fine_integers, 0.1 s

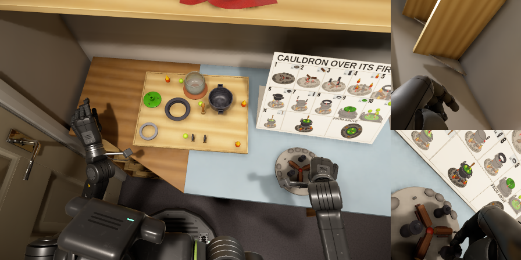R 307 -539 50, -6 -24 -97, 97 -26 0, 3, tips 15 35 124, 16 59 125, 7 46 63, -10 43 56, -22 41 51. L 520 213 154, 94 26 -24, -23 -9 -97, 22, tips 15 -21 124, 15 -72 125, 7 -43 74, -10 -40 66, -22 -39 60. Base. Camera 120 -179 927, 37 4 -93, 1 -100 -4
30664,-53921,4951,23605,18082,-2967,255,1501,3474,12382,1567,5896,12525,653,4561,6259,-1048,4261,5595,-2197,4148,5113,52034,21278,15449,-15420,11431,-9264,2192,1463,-2084,12405,1511,-7231,12531,660,-4321,7403,-1008,-4000,6613,-2152,-3928,5954,0,0,0

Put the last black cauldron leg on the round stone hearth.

30764,-53760,4948,23584,18111,-2940,0,1677,4843,11913,1766,4491,12029,647,4519,6289,-1022,4250,5596,-2134,4083,5145,52011,21279,15455,-15442,11443,-9256,2238,1478,-2171,12380,1492,-7225,12529,658,-4329,7420,-1015,-4003,6540,-2089,-3934,5903,1,1,2
